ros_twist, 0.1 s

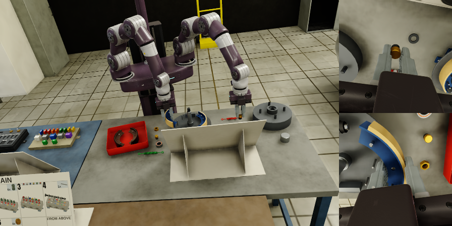R 346 -13 984, 1 -1 -100, -9 -100 1, 31. L 514 317 1012, 0 0 -100, -29 -96 0, 17. Base. Camera 1500 -162 1773, -83 12 -55, 23 96 -15

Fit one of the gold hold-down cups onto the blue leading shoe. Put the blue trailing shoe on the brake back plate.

right_twist: {linear: {x: -0.029, y: 0.123, z: -0.064}, angular: {x: -0.01, y: -0.03, z: -0.55}}
right_gripper: {position: 0.021}
left_twist: {linear: {x: 0.000, y: 0.000, z: 0.000}, angular: {x: 0.00, y: 0.00, z: 0.00}}
left_gripper: {position: 0.000}
cmd_vel: {linear: {x: 0.000, y: 0.000}, angular: {z: 0.00}}
